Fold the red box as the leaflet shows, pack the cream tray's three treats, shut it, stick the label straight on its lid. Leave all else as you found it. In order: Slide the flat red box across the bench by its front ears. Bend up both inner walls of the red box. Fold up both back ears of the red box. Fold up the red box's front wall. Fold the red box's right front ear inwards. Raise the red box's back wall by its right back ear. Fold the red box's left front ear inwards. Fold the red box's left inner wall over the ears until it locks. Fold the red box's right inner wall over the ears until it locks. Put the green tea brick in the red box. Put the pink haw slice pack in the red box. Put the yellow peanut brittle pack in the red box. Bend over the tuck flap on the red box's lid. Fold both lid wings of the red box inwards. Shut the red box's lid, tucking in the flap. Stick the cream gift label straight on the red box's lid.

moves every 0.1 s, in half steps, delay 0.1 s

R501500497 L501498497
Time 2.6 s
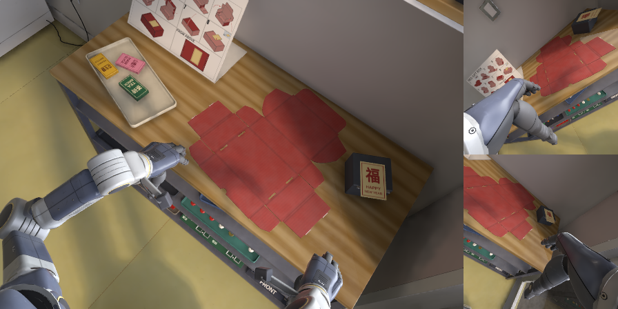C563 R555715280500600500562500579096t515488623i521606624m504606625r487607622l472604602e486714242 L475711339500600500438500421096t515512623i521394624m504394625r487393622l472396602e399709308

B503503499
B509512498
B518523496
R496500506 L496504506 B526534494
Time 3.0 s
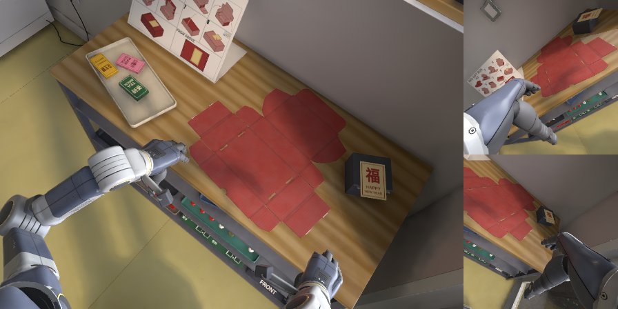C563 R555715282500600500562500579096t515488623i521606624m504606625r487607622l472604602e486714244 L475710342500600500438500422096t515512623i521394624m504394625r487393622l472396602e399709310

B532542493
B535546492
B536547492
B534544492
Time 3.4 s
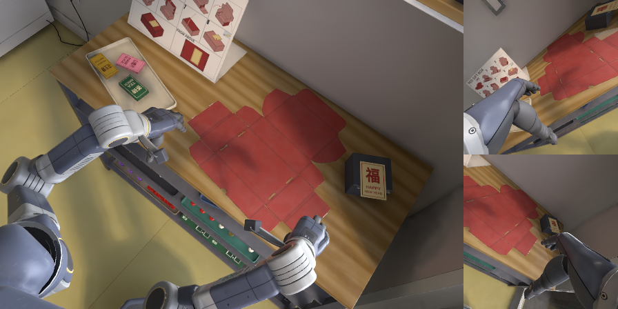C563 R550715305500600499564500577096t515488623i521606624m504606625r487607622l472604602e481714264 L472712366500600500436500423096t515512623i521394624m504394625r487393622l472396602e396709332

B530539493
B524531494
B516521496
B507509499
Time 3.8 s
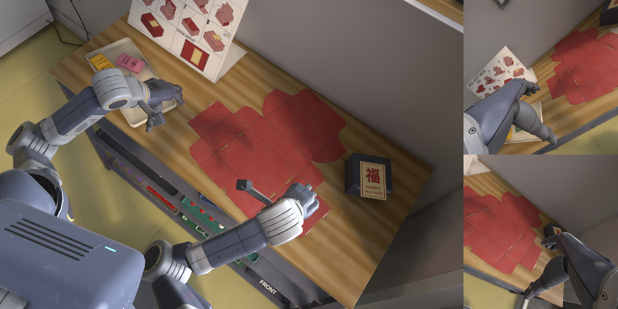C563 R547715323500600499565500576096t515488623i521606624m504606625r487607622l472604602e477714285 L470712385500600499435500424096t515512623i521394624m504394625r487393622l472396602e393709355

hold
hold
hold
hold
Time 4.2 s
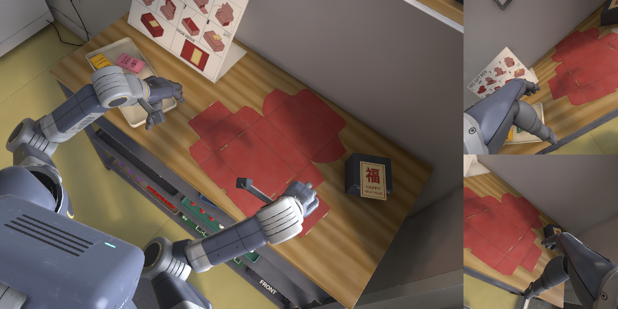C563 R547715322500600500565500576096t515488623i521606624m504606625r487607622l472604602e477714288 L470711384500600500435500424096t515512623i521394624m504394625r487393622l472396602e393709358

hold
hold
hold
hold
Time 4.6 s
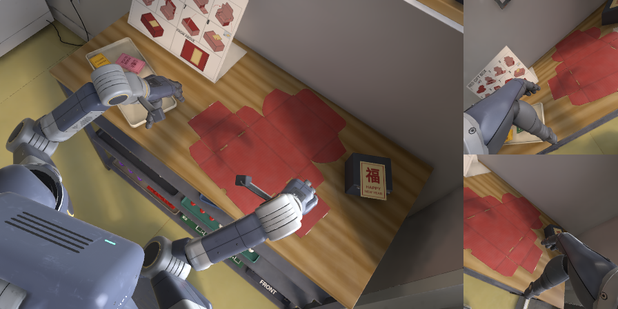C563 R547715324500600499565500576096t515488623i521606624m504606625r487607622l472604602e477714288 L470711386500600500435500424096t515512623i521394624m504394625r487393622l472396602e393709358

R500502496 L500500496
R499514498e500514500 L499514498e500514500
R500530500e501530502 L500530500e501532502
R501544497e502544499 L501542497e502544499
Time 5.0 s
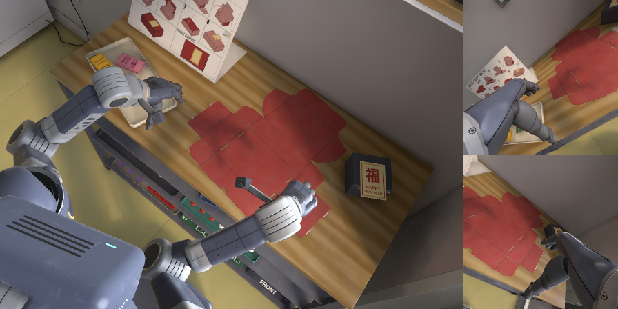C563 R547717323500600500565500576096t515488623i521606624m504606625r487607622l472604602e477715288 L470714386500600500435500424096t515512623i521394624m504394625r487393622l472396602e392710358

R501548497e500546496 L501548497e500548496
R500546496e499544496 L500546496e499546496
R500538496e501540502 L499538496e501540502
R501526497e504532509 L499524498e501530508
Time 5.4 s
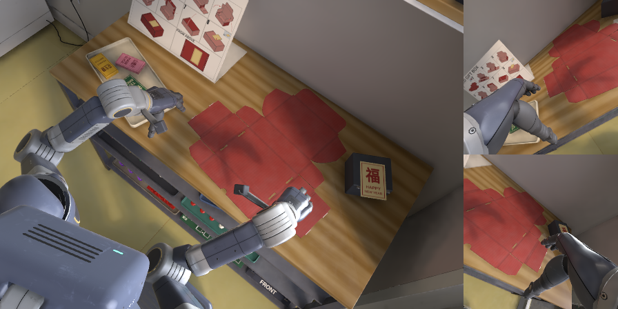C563 R547728323500600500565500576096t515488623i521606624m504606625r487607622l472604602e476725287 L470724386500600500435500424096t515512623i521394624m504394625r487393622l472396602e392720357

L501510497
R499500498 L501500497
hold
hold
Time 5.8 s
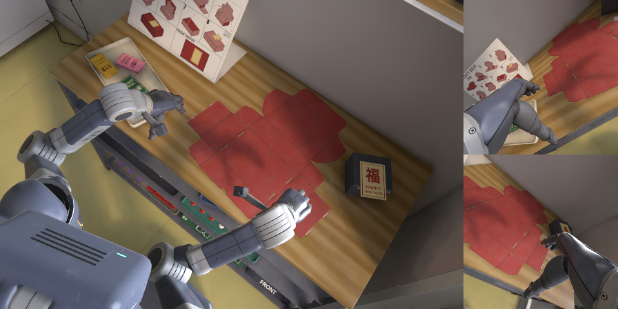C563 R547730324500600500565500576096t515488623i521606624m504606625r487607622l472604602e477729288 L470726386500600500435500424096t515512623i521394624m504394625r487393622l472396602e393724358

hold
E497501
E479508
E453519
E431528
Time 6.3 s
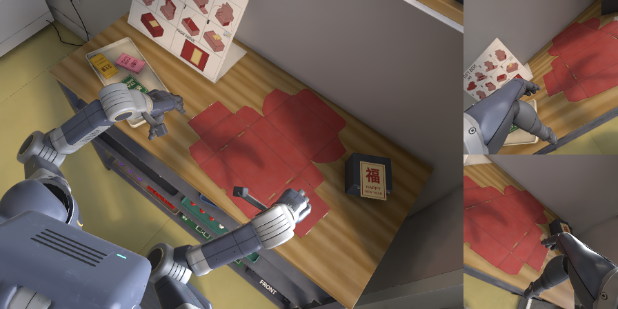C563 R547730323500600500565500576096t515488623i521606624m504606625r487607622l472604602e477729288 L470726386500600500435500424096t515512623i521394624m504394625r487393622l472396602e393724358

E429529
E449521
R500500497
hold
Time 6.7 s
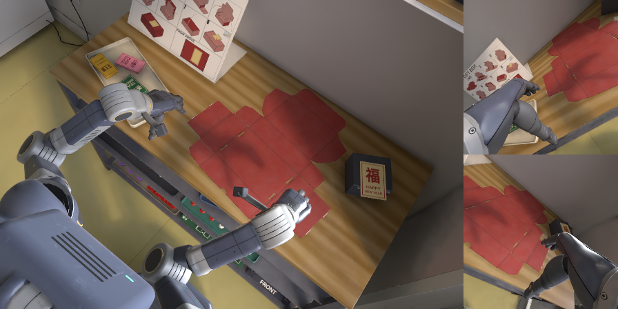C563 R547730323500600500565500576096t515488623i521606624m504606625r487607622l472604602e477729288 L470726386500600500435500424096t515512623i521394624m504394625r487393622l472396602e393724358

hold
hold
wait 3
R502498499
R505492503503496497500
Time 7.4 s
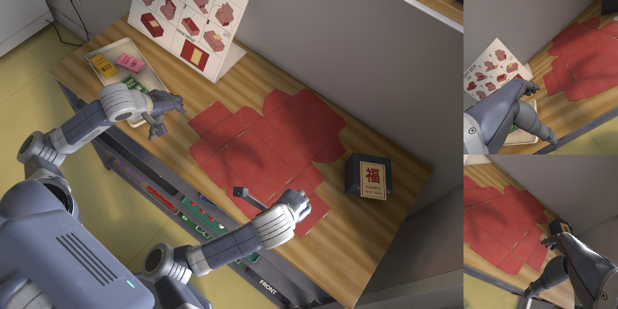C563 R547730323500600499565500576096t515488623i521606624m504606625r487607622l472604602e477729288 L470726386500600500435500424096t515512623i521394624m504394625r487393622l472396602e393724358

R510486512506492495500e520506504
R514478520508488493500e534512505
R518472524509484489500e544514505
R520468530510480487500e551514504
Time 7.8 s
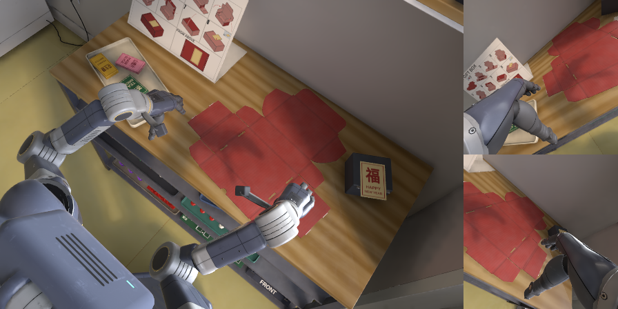C563 R549726327504600504559494580096t515488623i521606624m504606625r487607622l472604602e481730289 L470726386500600500435500424096t515512623i521394624m504394625r487393622l472396602e393724358

R522468531511476485500e559516502
R520468533510470484500e567518498
R519472531507466481500e573520493
R513480528504464483500e578520486
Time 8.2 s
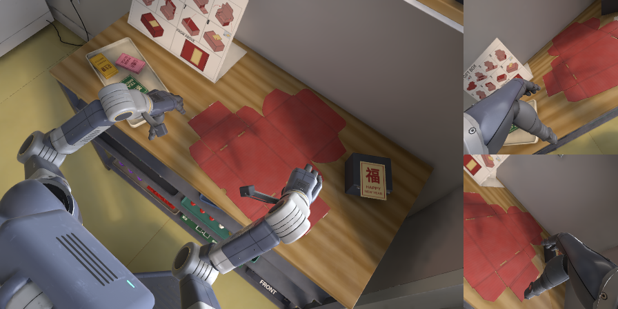C563 R554719335515598512541483590096t515488623i521606624m504606625r487607622l472604602e494733289 L470726386500600500435500424096t515512623i521394624m504394625r487393622l472396602e393724358

R510490523500462484500e580520479
R507502518497460484500e580522471
R502516511495458488500e578522462
R497530503491456492500e573520456
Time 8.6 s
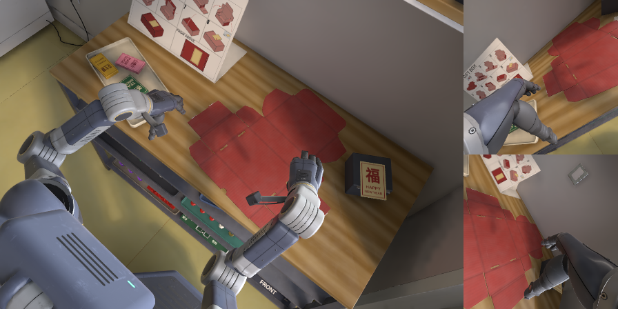C563 R557719341523596516510481598096t515488623i521606624m504606625r487607622l472604602e511737285 L470727386500600500435500424096t515512623i521394624m504394625r487393622l472396602e393724358

R495540494489458496500e567518453
R493548485487460500500e561518448
R489554478487462506500e554516446
R485556471487464509500e545514445
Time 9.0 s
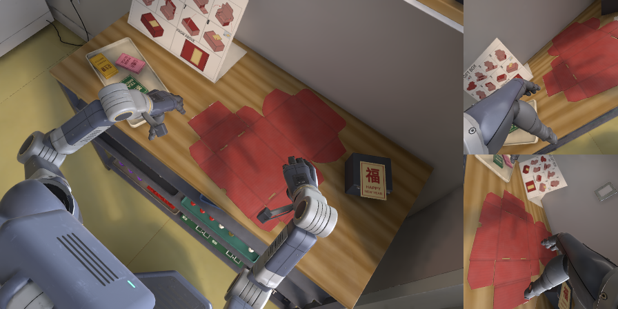C563 R555728340520597514479490597096t515488623i521606624m504606625r487607622l472604602e526742275 L470726386500600500435500424096t515512623i521394624m504394625r487393622l472396602e392724358

R484556466486468512500e539514448
R484550466489472515500e532510451
R484544466492476515500e523508456
R485536468492480515500e517506462
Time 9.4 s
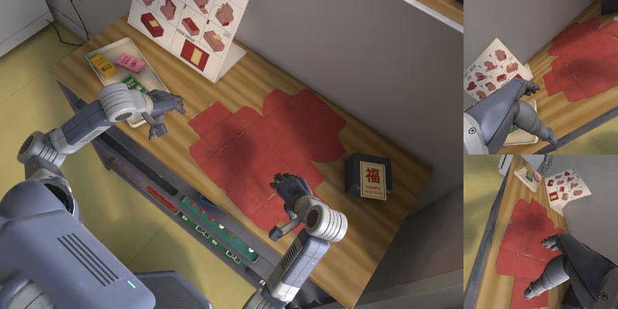C563 R551740333508599508457496590096t515488623i521606624m504606625r487607622l472604602e534745263 L470726386500600500435500424096t515512623i521394624m504394625r487393622l472396602e393724358

R487530472493484514500e514504470
R489522478496488511500e510504478
R491514484498492507500e505504485
hold
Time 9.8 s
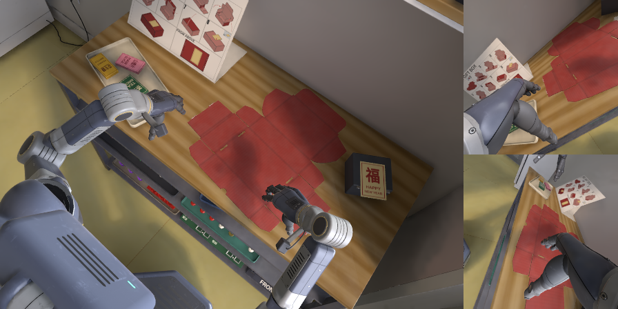C563 R548746327498600504448496585096t515488623i521606624m504606625r487607622l472604602e537746256 L470727386500600500435500424096t515512623i521394624m504394625r487393622l472396602e392724358

R499500496
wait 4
R500498497
R499498496
hold
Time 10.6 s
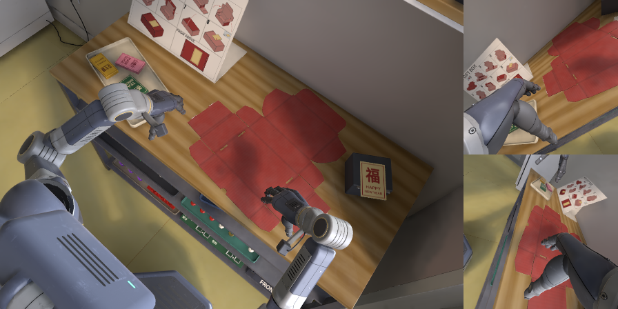C563 R548747327498600504447496585096t515488623i521606624m504606625r487607622l472604602e537746255 L470726386500600500435500424096t515512623i521394624m504394625r487393622l472396602e393724358

R500498497
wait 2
Re509496495
Re524492482
Re536486472
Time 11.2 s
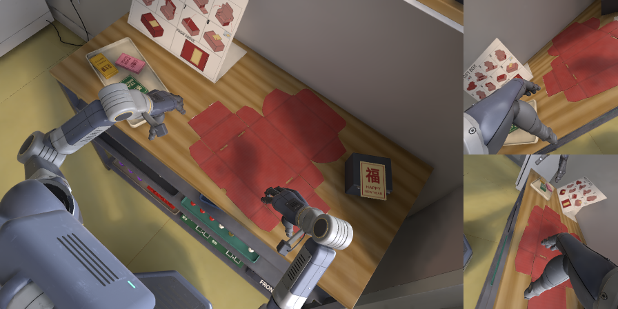C563 R548746326498600504447496585096t515488623i521606624m504606625r487607622l472604602e538746254 L470726386500600500435500424096t515512623i521394624m504394625r487393622l472396602e393724358

Re541482468
Re542478466
Re542476466
Re542472466
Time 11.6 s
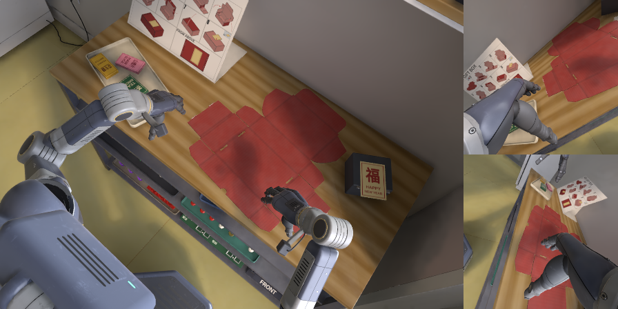C563 R548746326498600503447496585096t515488623i521606624m504606625r487607622l472604602e546743247 L470726386500600500435500424096t515512623i521394624m504394625r487393622l472396602e393724358

Re544466465
Re544462465
Re544458468
Re542452469
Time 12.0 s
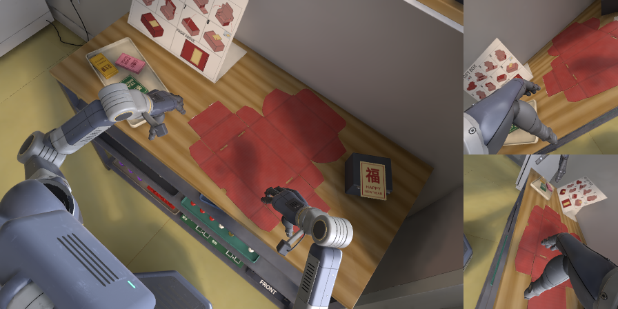C563 R548746326498600504447496585096t515488623i521606624m504606625r487607622l472604602e556736239 L470726386500600500435500424096t515512623i521394624m504394625r487393622l472396602e393724358

Re543446471
Re537448476
hold
hold
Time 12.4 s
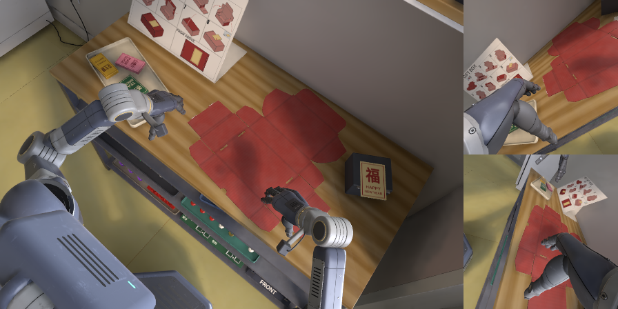C563 R548746326498600504447496585096t515488623i521606624m504606625r487607622l472604602e565725233 L470726386500600500435500424096t515512623i521394624m504394625r487393622l472396602e393724358

R499500498
hold
hold
hold
Li499500500m500513500r500505501
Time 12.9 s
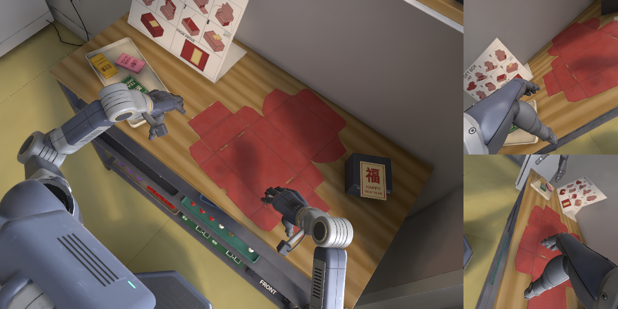C563 R548747326498600504447496585096t515488623i521606624m504606625r487607622l472604602e565724232 L470726386500600500435500424096t515512623i521394624m504394625r487393622l472396602e393724358

Li497500500m500539491r500528499l501515506
Li495500500m501557468r501560478l505546502
Li495500500m502547453r502559452l507564478
Lm502524459r503536447l506548454
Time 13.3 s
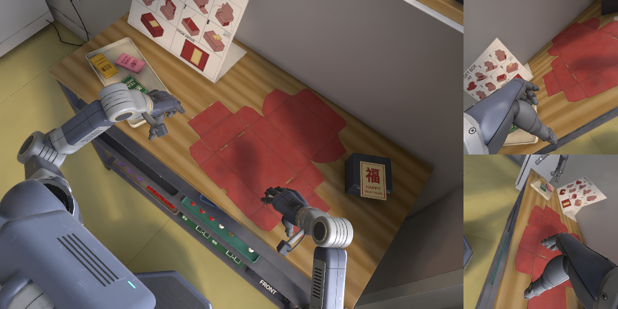C563 R548747326498600504447496585096t515488623i521606624m504606625r487607622l472604602e565724232 L470726386500600500435500424078t515512623i517395624m505443606r486439612l474427609e393724358

Lr502509466l503521458
Ll500500478
Lr500499497l501500495
Lr500500498l501500498
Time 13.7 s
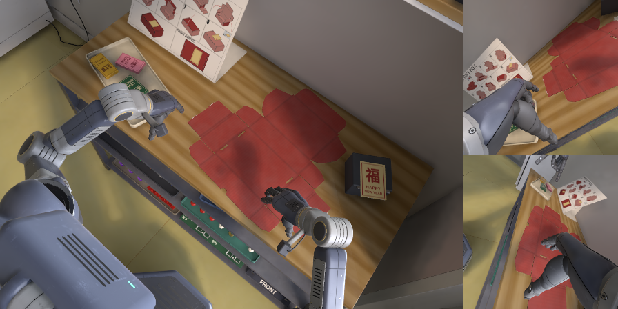C563 R548747326498600504447496585096t515488623i521606624m504606625r487607622l472604602e565724232 L470726386500600500435500424071t515512623i515395624m506457575r490460567l479462562e393724358

Lr500500499l501500498
Ll500499497
Ri499500500m500490500r500497501 Ll500500499
Ri497500500m500466493r500476499l501488505 Ll500500499
Ri495500500m501445471r501442481l505457504
Ri495500500m502450457r502439455l507437481
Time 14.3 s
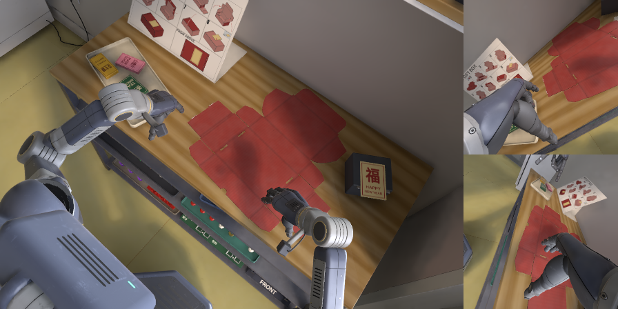C563 R548747326498600504447496585092t515488623i519606624m504584622r487592622l473598606e565724232 L470726386500600500435500424071t515512623i515395624m506457575r490460566l479461560e393724358

Rm502472461r502461450l505449457
Rm501491479l503476457
Rm501498492r501499488
Rm500500494l500501491
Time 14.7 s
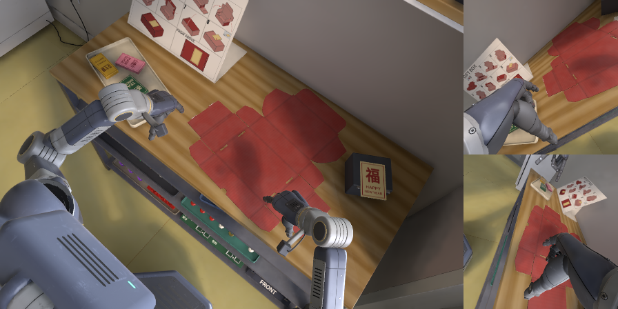C563 R548747326498600504447496585072t515488623i515605624m506544579r489540571l478538566e565724232 L470726386500600500435500424071t515512623i515395624m506457575r490460566l479461560e393724358

Rr501500498
Rm500500497r500500498l500501497
Rr500500496
hold
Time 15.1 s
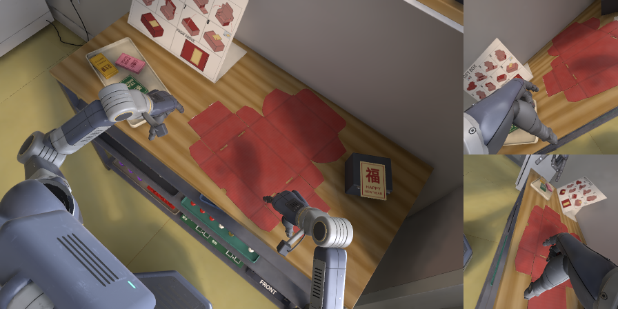C563 R548747326498600504447496585072t515488623i515605624m506544574r490540569l478539560e565724232 L470726386500600500435500424071t515512623i515395624m506457575r490460566l479461560e393724358

R499500498t500505502i500490502 L502502499500504500500t500495502i500510502
R499506498t500512501i500483498 L511516501500520500500t500488501i500517498
R499512498498498501500t500511501i500484497 L523528502500536497500t500489501i500516497
R500514497t500511499i500487489 L525534502500544497500t500489499i500513489
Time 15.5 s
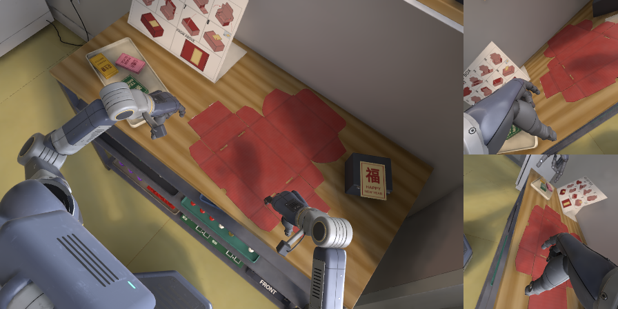C563 R548748326498600504447496585057t515496625i515591624m506544574r490540566l478539560e565725232 L472729386500600500427500431056t515504625i515409624m506457575r490460566l479461560e392725357

R499514498500500500500t500509495i501488485 L525534502502544499500t500491495i501512485
R499516498t500512488i501490487 L525534502502544499500t500488488i501510487
R500514497t500512484i500497493e499502496 L524534500500544497500t500488484i500503493
R500514497t501510487i500499498 L523534502500544497500t500490487i500501498
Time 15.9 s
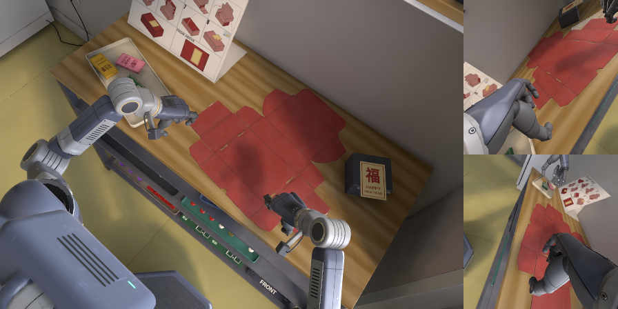C563 R548751326497600503447496584035t516510617i516577608m506544574r490540566l478539560e564726232 L478737387501600499409501459035t516490617i516423608m506457575r490460566l479461560e393729355

R499514498t500506498i501494499m500500499r500501499l501500499 L521534500502544499500t500494498i501506499m500500499r500500499l500500499
R499514498t500502498i500499500m500500501l501500500 L521534500502544499500t500498498i500501500r500499500l501500500e512496508
R499514498t500503499i501496499m500500499l500500499 L520534502500544497500t500497499i500504499r500500499l500500499e513494512
R499514498t500508496i501494498m500500497r500500497l500500498 L518534500500544497500t501492496i501506498m500500497r500500497l501499498
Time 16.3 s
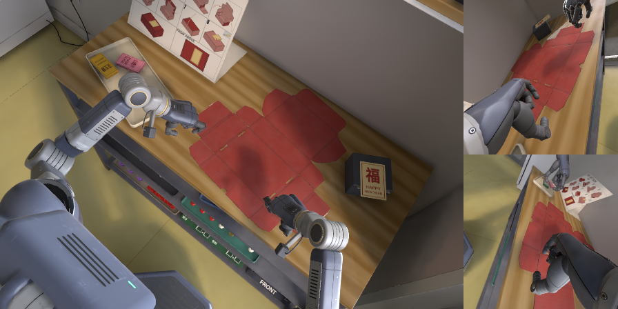C563 R548754326498600503447496584026t516518609i516574607m506544574r490540566l479539559e563727231 L483745387502600499400502492026t516482609i516426607m506456574r490460566l479461559e396729355

R499514498t500498500i500501500m499500500r500500501l500500501 L518534500502544499500t500502500i500499500m500500501r500501500l500499500
R500514497t500498499i499504501m500500501l500500501 L517532501502544499500t500502499i499496501m500500501r500500501l500500501
R500514497 L517532501500544497500
R499514498 L516534500500544497500
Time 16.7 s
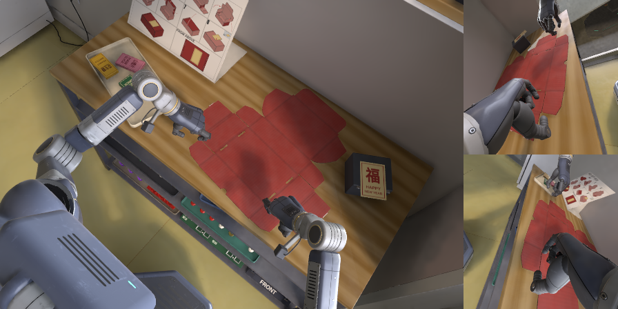C563 R548758326498600503447496584026t516518607i516575607m506544574r490540566l479539559e562729231 L487752388503600498403503525025t516482607i516425607m506457574r490460565l479461559e401729358

R499514498 L514534501502544499500
R499514498 L513534502502544499500
R499512498 L511530501500540497500
R500506497500498500500 L507516499502524499500
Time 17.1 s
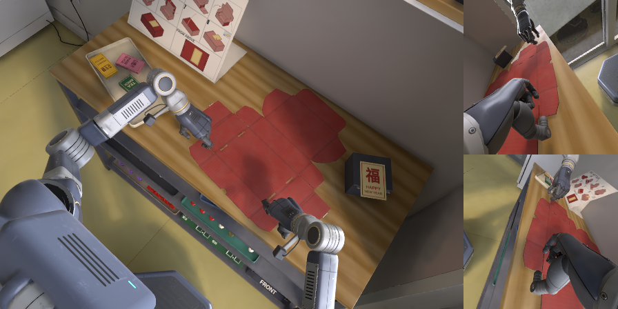C563 R548761326498600503447496584027t516518607i516576608m506544574r490540566l479539560e561731230 L490760389503600497417504555026t516482607i516424608m506456574r490460566l478461560e408726362

L502504499
hold
hold
hold
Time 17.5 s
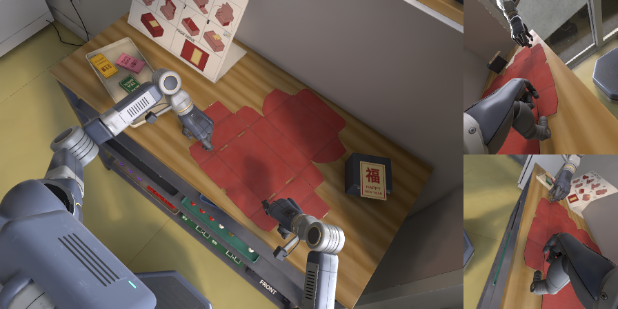C563 R548762326497600503446496584027t516518607i516576608m506544574r490540566l479539560e560731230 L491762389504600498421504561026t516482607i516424608m506456574r490460566l478461560e411726363

R499500498
hold
L497498497
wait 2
R499500498 L500502497
R496512498 L499512496e501498502
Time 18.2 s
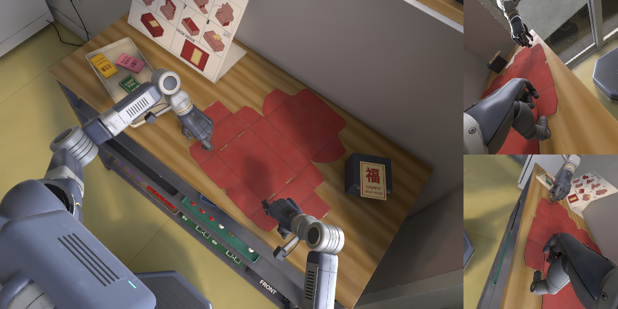C563 R548762326497600503446496584027t516518607i516576608m506544574r490540566l479539560e560731230 L491761388504600498421504561026t516482607i516424608m506456574r490460566l478461560e411726363

R496526498 L499524496
R496528498 L497528497
R497524500 L499524496
R499514498 L500512497
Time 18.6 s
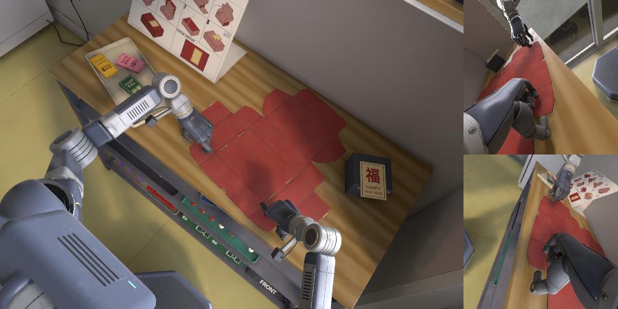C563 R547766326497600503446496584027t516518607i516576608m506544574r490540566l479539560e558733230 L491766388504600498421504561026t516482607i516424608m506456574r490460566l478461560e411727362

hold
hold
hold
R494504502 L503502495
R491504508 L508504488
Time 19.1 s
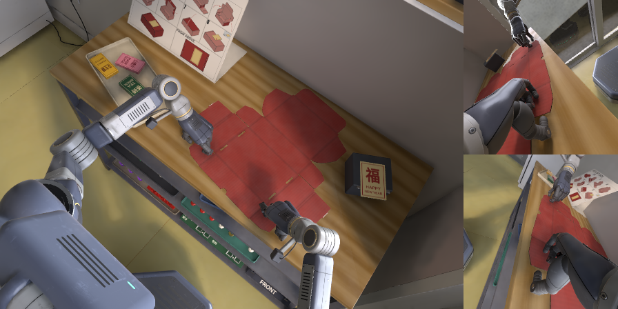C563 R547767326497600504446495584027t516518607i516576607m506544574r490540566l479539560e558734229 L491767388504600498421505561026t516482607i516425607m506456574r490460566l478461560e411727362

R488504510i499502502 L511504485
R488506510 L510504484i499497502
R490506501e504498502 L506504482
R494506490i499504503 L501506473498500501500i499496502
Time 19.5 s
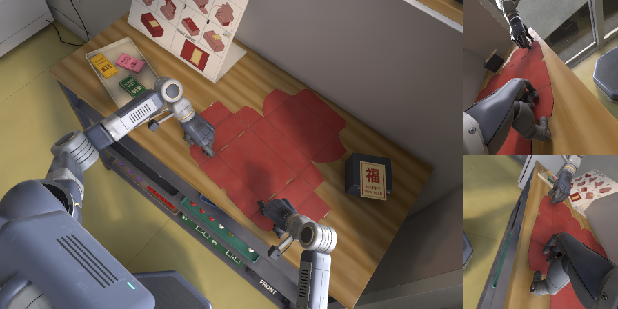C563 R546767328498600503446496584027t516517607i517574606m506544574r490540566l479539560e558734231 L493767386504600498421504561027t515483607i517426607m506456574r490460566l478461560e411728362

R493506477498496501500 L496506459498498501500t502498499
R493506464498492501500i499505503 L493506443498494501500i499496502e474524472
R491506452500492500500 L490506430499492498500t502500500i500499501e466530463
R491508447500492500500t502502499 L488506421499492498500t501498500i500503500m500500499r500500499l501500499
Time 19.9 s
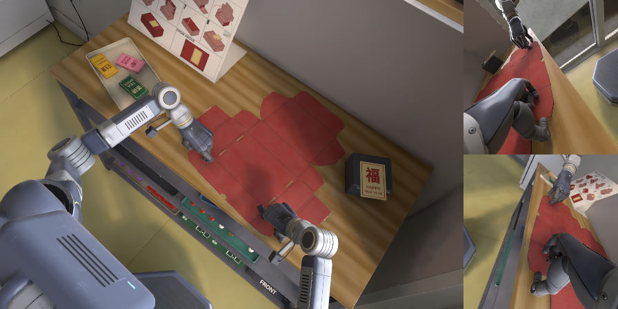C563 R546767324497600503444496583027t515517607i516574607m506544574r490540566l479539560e558734227 L491767380503600498419504559028t515484607i516425607m506456574r490460566l478461560e408731358

R493508446498490501500i499505502 L485506418498492501500t501496500i500505499m500500497r500500497l501500497
R493508446497490500500t503503499 L486508420498492501500t502494500i501505499
R492508451497492500500i499505502 L490506427498492501500t502495500m500500497r500500497
R493506458497492500500 L492506436497494500500t503498499i499495501m500500503r500500502l500500502
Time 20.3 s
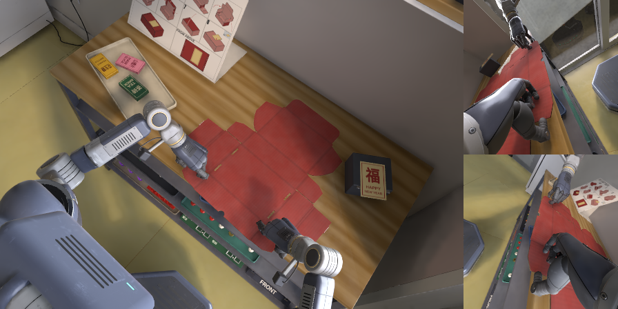C563 R545767312497600504439495579028t515517607i516576607m506544574r490540566l479539560e554736218 L488767365504600499416504554026t513484607i517429606m506456572r490460563l479461557e401739348

R494506471i499504503 L495506449497496500500t504498499m500500503r500500502l500500502
R497504481498496501500 L495504467496498498500t505498499
R510496484507498508500i499504503 L489494496492498491500t505497499i499496502r500500502l500500501
R531486484512500511500t502503498 L482484526490500485500i499496502e484498493
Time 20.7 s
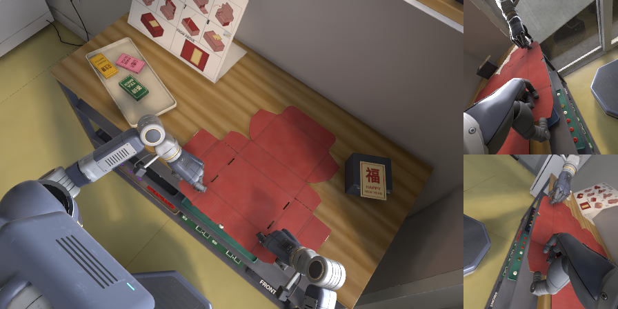C563 R546768305496600504436495576028t516517607i516576608m506544574r490540566l479539560e551737213 L486768356504600498414504551027t514484607i517426606m506456574r490460565l479461559e398743341

R563486496i500503501 L487484559495500491500i500499501e494478526
R581488512499500498500t499503500i500496499m500500499r500500499l500500499 L498488584501500502500t499501500e508462556
R589492524493500495500t499505500i501491497m500500497r500500497l501500497 L507492591502500506500i500501499e520456567
R590492525492500494500t499508499i502488496 L509492593504500507500t498501500e525454563
